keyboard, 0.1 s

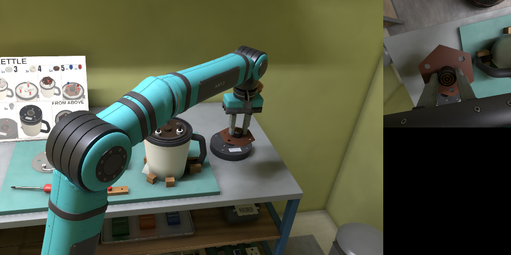R 187 620 958, 0 100 0, -98 -1 -20, 32. Base. Camera 811, 4 54 84, 100 -7 0

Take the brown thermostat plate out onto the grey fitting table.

> d5 f23 x31
